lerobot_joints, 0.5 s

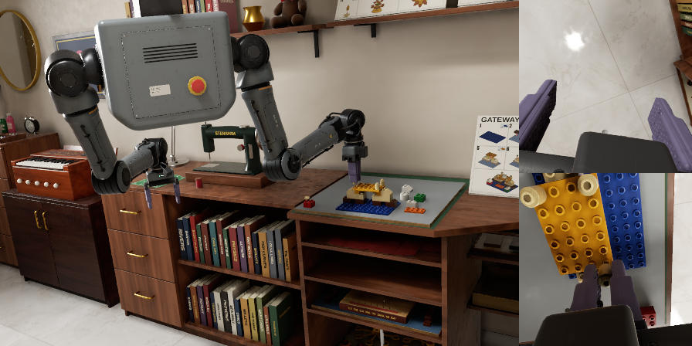R joints -7 7 65 104 28 -109 53, 138 -635 878, 0 0 -100, -58 81 0, 14. L joints 15 -9 -29 79 -5 -97 35, 463 -12 829, 0 0 -100, 0 -100 0, 94. Torso joints 496. Base. Camera -1371 257 1367, 91 -33 -25, -36 -93 -9
{"right_j1.pos": -6.9, "right_j2.pos": 6.5, "right_j3.pos": 64.8, "right_j4.pos": 104.4, "right_j5.pos": 28.4, "right_j6.pos": -109.5, "right_j7.pos": 52.5, "right_grip.pos": 15, "left_j1.pos": 15.2, "left_j2.pos": -9.4, "left_j3.pos": -28.8, "left_j4.pos": 79.0, "left_j5.pos": -4.9, "left_j6.pos": -96.9, "left_j7.pos": 35.0, "left_grip.pos": 100, "t1.pos": 496.5, "forward.pos": 0.0, "left.pos": 0.0, "turn_left.pos": 0.0}

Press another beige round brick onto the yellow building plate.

{"right_j1.pos": -6.9, "right_j2.pos": 6.3, "right_j3.pos": 65.0, "right_j4.pos": 103.9, "right_j5.pos": 28.4, "right_j6.pos": -108.7, "right_j7.pos": 52.2, "right_grip.pos": 0, "left_j1.pos": 15.2, "left_j2.pos": -9.3, "left_j3.pos": -28.9, "left_j4.pos": 79.0, "left_j5.pos": -4.9, "left_j6.pos": -96.8, "left_j7.pos": 35.1, "left_grip.pos": 100, "t1.pos": 496.5, "forward.pos": 0.0, "left.pos": -0.2, "turn_left.pos": 0.0}
